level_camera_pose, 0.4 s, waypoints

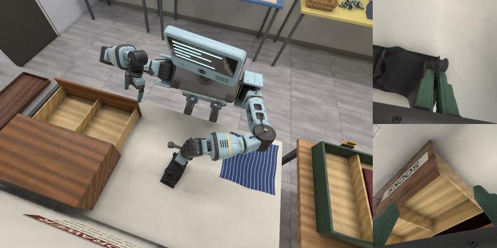R -257 749 624, -27 93 -25, 67 0 -74, 110. L -2 879 323, -32 93 17, 46 -1 89, 6. Base. Camera 969, 4 86 51, 100 -5 0
R436687406473593475567500426110 L499720331468593517546499589006 B500500500

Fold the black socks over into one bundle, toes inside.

L492720313468592521538492592004
